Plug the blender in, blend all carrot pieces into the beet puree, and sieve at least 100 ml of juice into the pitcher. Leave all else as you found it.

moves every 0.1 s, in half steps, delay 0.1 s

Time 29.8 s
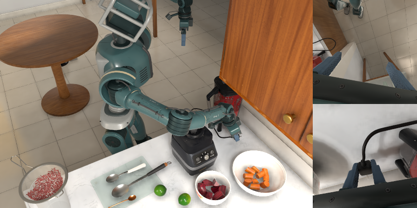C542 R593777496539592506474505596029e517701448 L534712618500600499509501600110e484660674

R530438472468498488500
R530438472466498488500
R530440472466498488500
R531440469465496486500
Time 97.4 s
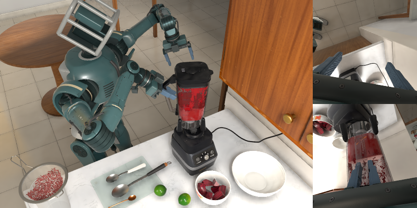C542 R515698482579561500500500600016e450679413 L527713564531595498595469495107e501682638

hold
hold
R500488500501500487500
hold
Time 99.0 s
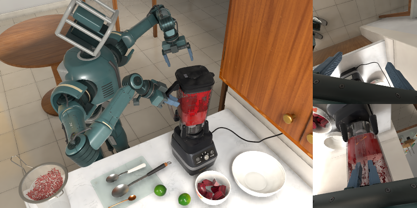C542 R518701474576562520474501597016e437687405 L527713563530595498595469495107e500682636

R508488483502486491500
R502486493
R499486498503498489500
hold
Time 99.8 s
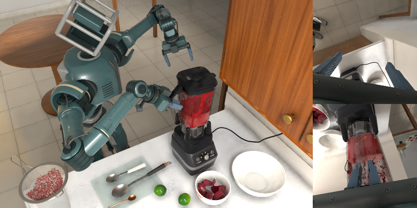C542 R520701471573563527465501594016e433690403 L527714563530595498595469495107e500682636

hold
R499484502
R499482504
hold
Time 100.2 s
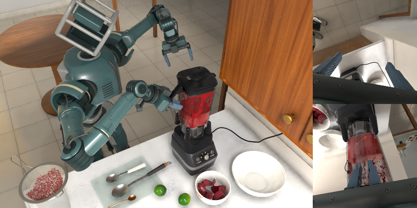C542 R520701471573563526465501594016e433690403 L527713563530595498595469495107e500682636

R497484503
hold
hold
R498492499
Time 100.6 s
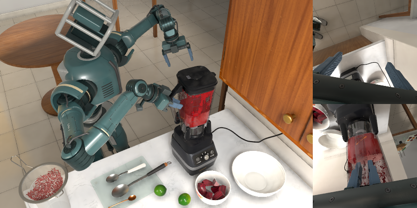C542 R520700471573563527465501594016e433690403 L527713563530595498595469495107e500682636

R498498499
R498506499506500490500
R496508501
R496508501
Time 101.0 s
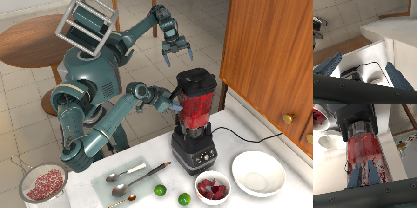C542 R520703471573562527465500594016e432691402 L527714563530595498595469495107e500682636

R497508503
R497508503
R496506501
R497498503
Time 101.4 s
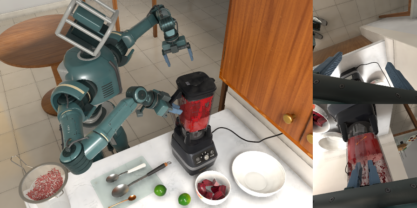C542 R520708471574562526466501594016e431693402 L527714563530595498595470495107e500682636

R497492503504498493500
hold
hold
R497496505501498502530
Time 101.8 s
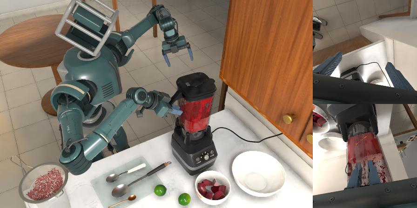C542 R520708471574562527466500594016e431694402 L527714563530595498595469495107e500682636

R497494503
hold
R498506499
R499506498500500500500
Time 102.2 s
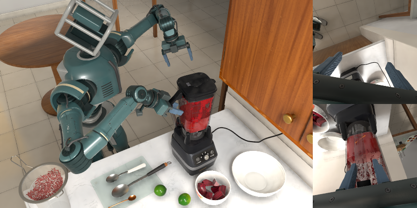C542 R520706471573562527465500594042e431693402 L526713563531595498595469495107e500682636

R498502499
R486492495500502500500
R472480489500506500500
R453468479500508500500
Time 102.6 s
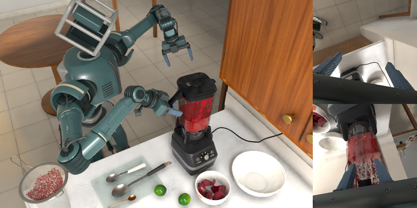C542 R518705470574562526466500594046e430693402 L526714563530595498595469495107e500682636

R441458474500510500500
R447462471503512503500
R464474466508514508500
R491492459516516514500
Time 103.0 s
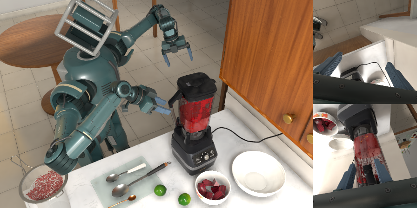C542 R506697464575562521474498597046e420691400 L526713563531595498595469495107e500682636

R513508455520516520500
R521514455523516523500
R522516457525518524500
R523518461525518523500
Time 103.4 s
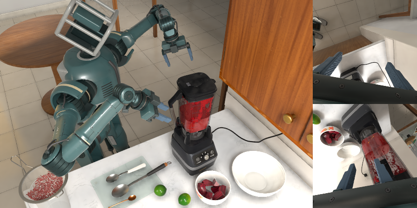C542 R508699455568570523488479597046e418692399 L526713563531595498595469495107e500682636

R523522463523516523460
R525526469523516523460e513502501
R524530473524518521460e511502501
R525534479524518521466e515504502
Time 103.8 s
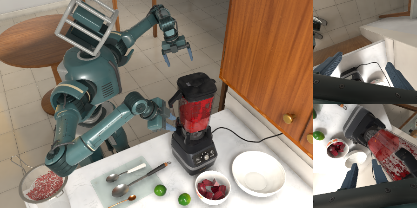C542 R514704447558576529506461592030e420693400 L526713563531595498595469495107e500682636

R526540483523516523500
R528544487523516523500
R527548491525518523500
R527548493525518523500
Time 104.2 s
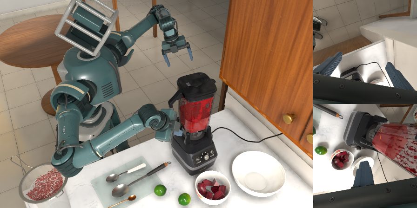C542 R519714443549579536525447581000e425695400 L526713563531595498595469495107e500682636

R527548493523516523500
R527548493522516521500
R527548493524516521500
R529548492525518523500
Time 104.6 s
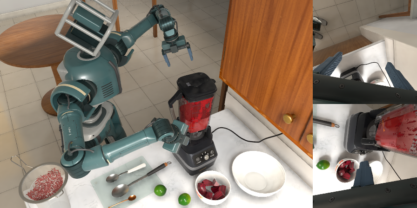C542 R526724442541579545544440566000e431698401 L526713563531595498595469495107e500682636

R529548492523518523500
R530546494523516523500
R528546495524516521500
R527548493524518521500
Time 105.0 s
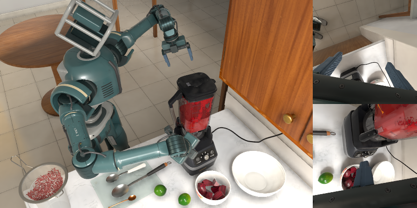C542 R532735440533576555562438548000e438702404 L526713563531595498595469495107e500682636

R529546492523518523500
R531546492523516523500
R529544492522516521500
R523536494519514516500
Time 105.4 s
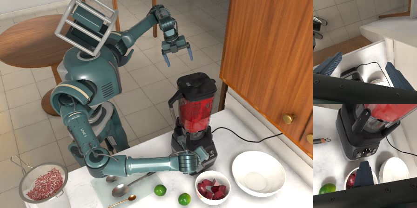C542 R538745438528571565578443528000e447708408 L526713563531595498595469495107e500682636

R515524496513510511500
R508514498506504507500
hold
R500500500500500500500
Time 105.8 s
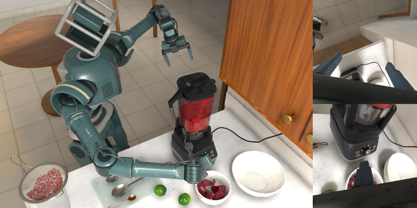C542 R541750438527567569583447519000e452711412 L526713563531595498595469495107e500682636

hold
hold
hold
R500502500
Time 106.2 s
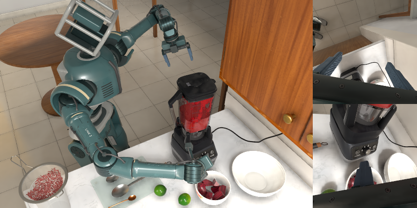C542 R541750438527567569583447518000e452712412 L526713563531595498595469495107e500682636

R501504498
R501504498
R500502500
hold
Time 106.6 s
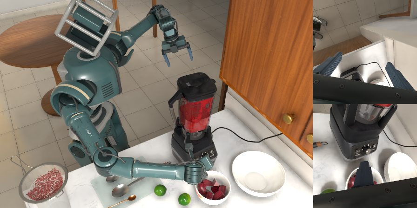C542 R541751437527567569583447518000e452712412 L526713563531595498595469495107e500682636

hold
R503510512
R508522523
R512536538e506508509
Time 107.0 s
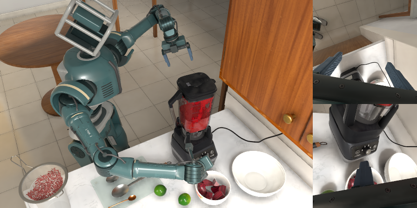C542 R542752439527567569583447518000e452712412 L526713563531595498595469495107e500682636

R512544546
R501538543
R490528534
R487516522
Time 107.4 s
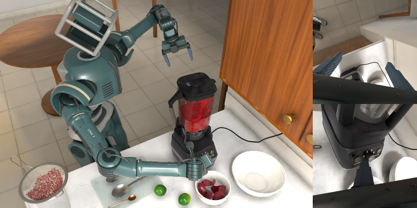C542 R543761448527567569583447519000e454715414 L526713563531595498595469495107e500682636

R489510513
R493506506
R497504503
R502496493
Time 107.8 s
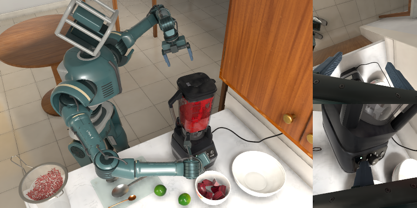C542 R542762450528567569583447518000e452716412 L526713563531595498595469495107e500682636

R508490483
R511484479
R513482480
R509490487
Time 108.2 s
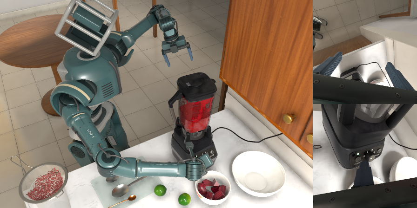C542 R543760448527567569583447518000e454715414 L526713563531595498595469495107e500682636

hold
hold
hold
R512498505
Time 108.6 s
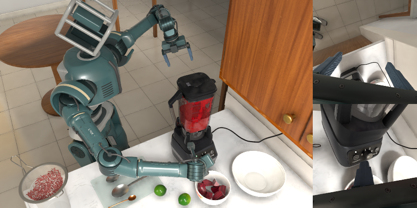C542 R544759446527567569583447518000e455715414 L526713563531595498595469495107e500682636

R528498513
R548498527
R562500533
R558502541
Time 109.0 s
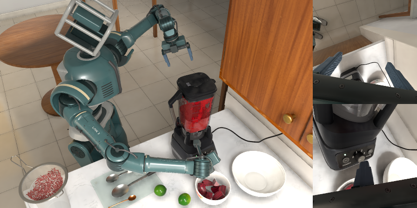C542 R552759450527567569583447519000e461715419 L526713563531595498595469495107e500682636

R544508542
R520514536
R497516528
R488514518
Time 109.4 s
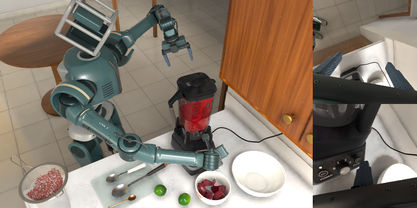C542 R559761458527567569583448519000e471715430 L526713563531595498595469495107e500682636

R488512511
R494508508
hold
hold
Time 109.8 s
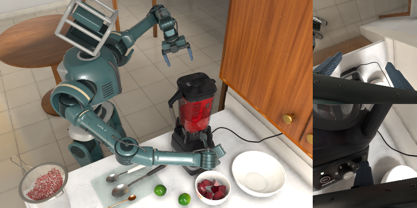C542 R558762460528567569583447518000e468717427 L526713563531595498595469495107e500682636

hold
hold
hold
hold
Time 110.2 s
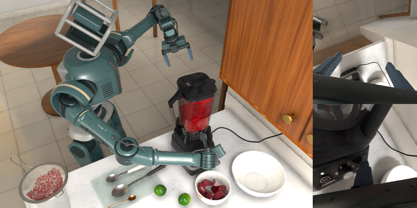C542 R558762460528567569583447518000e468717427 L526713563531595498595469495107e500682636

hold
hold
hold
hold
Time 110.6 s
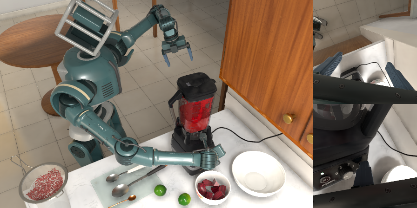C542 R558762460528567569583447518000e468717427 L526713563531595498595469495107e500682636

hold
hold
hold
hold
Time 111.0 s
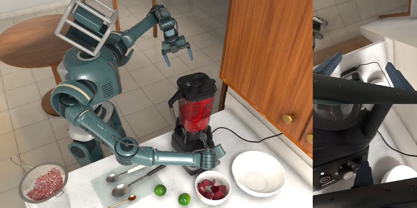C542 R558762460528567569583447518000e468717427 L526713563531595498595469495107e500682636

hold
hold
hold
hold
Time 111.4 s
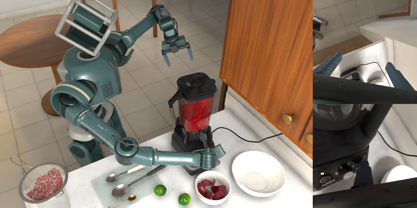C542 R558762460528567569583447518000e468717427 L526713563531595498595469495107e500682636

hold
hold
hold
hold
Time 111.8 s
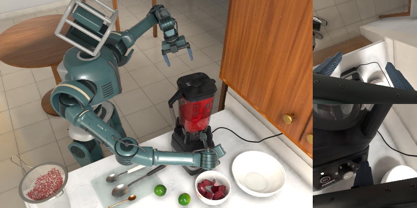C542 R558762460528567569583447518000e468717427 L526713563531595498595469495107e500682636

hold
hold
hold
hold
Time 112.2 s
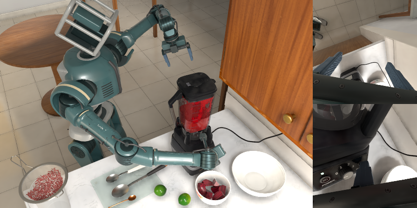C542 R558762460528567569583447518000e468717427 L526713563531595498595469495107e500682636

hold
hold
hold
hold
